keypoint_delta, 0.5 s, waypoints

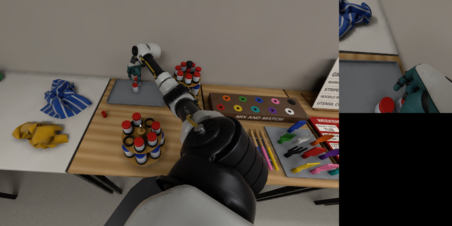R -186 537 669, -12 98 -17, -80 0 60, 28, tips 15 17 124, 15 77 126, 7 43 74, -10 40 66, -21 38 59. Base. Head -58 50. Camera 629, 4 79 62, 100 -5 0

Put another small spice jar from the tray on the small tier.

R500536500490500508509500493t500508500i500491500m500500500l500500500 B500500500
